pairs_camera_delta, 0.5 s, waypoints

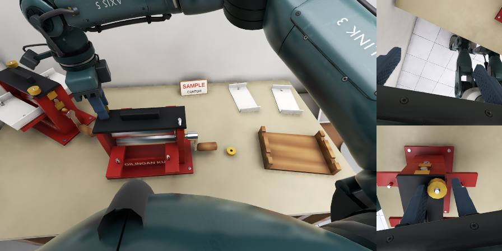R -208 -43 440, 1 64 77, -31 -73 61, 38. L -443 15 150, 0 64 76, 97 -20 16, 110. Base. Head -15 50. Camera 501, 0 -64 -76

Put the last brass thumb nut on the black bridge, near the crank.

R: position x=+20 y=-25 z=-34 rotation rx=-0.1 ry=-7.2 rz=-8.4 | L: position x=+0 y=+0 z=+0 | base forward=+0 left=+0 turn_left=+0.0
